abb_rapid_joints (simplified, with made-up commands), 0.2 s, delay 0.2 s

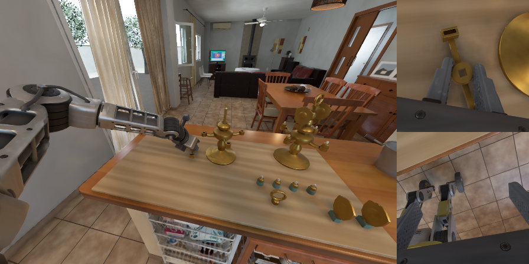R joints 121 72 -96 119 -70 105 -130, 340 -300 217, 0 0 -100, 0 -100 0, 110. L joints 104 48 -124 98 -117 37 55, 582 228 43, 60 -14 -79, -22 -97 0, 27. Torso joints 473. Base. Head 20 31. Camera 125 32 429, 80 30 -52, 35 -94 0
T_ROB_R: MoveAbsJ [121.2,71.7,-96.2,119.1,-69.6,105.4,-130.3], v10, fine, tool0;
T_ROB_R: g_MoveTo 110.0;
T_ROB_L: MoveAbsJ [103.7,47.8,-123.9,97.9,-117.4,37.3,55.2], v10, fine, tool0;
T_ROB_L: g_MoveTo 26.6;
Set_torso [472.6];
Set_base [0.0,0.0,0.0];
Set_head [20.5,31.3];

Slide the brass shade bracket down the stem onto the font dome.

T_ROB_R: MoveAbsJ [121.2,71.7,-96.1,119.1,-69.6,105.5,-130.3], v10, fine, tool0;
T_ROB_L: MoveAbsJ [114.5,51.3,-121.7,109.6,-112.7,48.9,58.6], v300, fine, tool0;
T_ROB_L: g_MoveTo 0.0;
Set_torso [471.8];
